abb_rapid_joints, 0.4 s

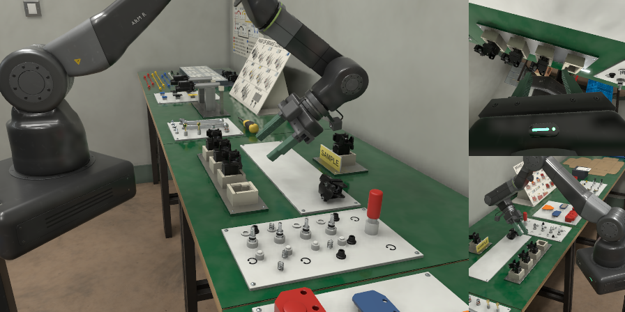R joints 44 63 62 12 101 -18, 379 -336 104, -36 64 -68, -57 -73 -38, 61. Torso joints 502. Base. Camera -393 -738 406, 79 50 -35, 54 -84 0
MoveAbsJ [44.2,62.9,62.2,12.0,100.5,-17.6], vmax, fine, tool0;
g_MoveTo 61.2;
Set_torso [501.8];
Set_base [0.0,0.0,0.0];

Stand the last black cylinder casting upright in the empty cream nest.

MoveAbsJ [49.8,62.4,58.2,14.2,95.7,-47.6], vmax, fine, tool0;
Set_base [-0.2,-0.1,0.0];
